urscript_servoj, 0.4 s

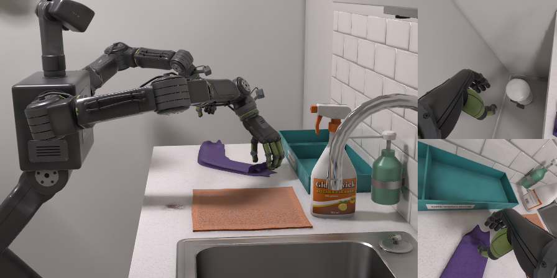R joints 102 10 -105 67 -105 83 -81, 620 -65 949, -5 11 -99, 76 -64 -11, 51, tips 15 13 124, 21 80 126, 4 80 125, -12 81 121, -28 82 109. L joints 127 68 -120 113 66 -87 88, 472 397 1003, 0 0 -100, -70 -72 0, 44, tips 15 -18 124, 21 -76 125, 4 -77 125, -12 -77 121, -28 -79 109. Torso joints 370. Base. Camera 369 -1656 1438, 5 97 -25, 100 -6 -2
servoj([1.7763, 0.1792, -1.8411, 1.1626, -1.8327, 1.4481, -1.4162]) # right
rq_move(118) # right
set_thumb([0.015, 0.013, 0.124]) # right
set_index([0.021, 0.080, 0.126]) # right
set_middle([0.004, 0.080, 0.125]) # right
set_ring([-0.012, 0.081, 0.121]) # right
set_little([-0.028, 0.082, 0.109]) # right
servoj([2.2145, 1.1951, -2.0997, 1.9732, 1.1576, -1.5258, 1.5314]) # left
rq_move(138) # left
set_thumb([0.015, -0.018, 0.124]) # left
set_index([0.021, -0.076, 0.125]) # left
set_middle([0.004, -0.077, 0.125]) # left
set_ring([-0.012, -0.077, 0.121]) # left
set_little([-0.028, -0.079, 0.109]) # left
set_torso([0.370])
set_base([0.000, 0.000, 0.0000])

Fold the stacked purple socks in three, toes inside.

servoj([1.7478, 0.1726, -1.8536, 1.1564, -1.8522, 1.4242, -1.4011]) # right
set_little([-0.028, 0.083, 0.109]) # right
rq_move(137) # left
set_thumb([0.015, -0.017, 0.125]) # left
set_middle([0.004, -0.077, 0.126]) # left
set_base([0.000, 0.000, -0.0001])
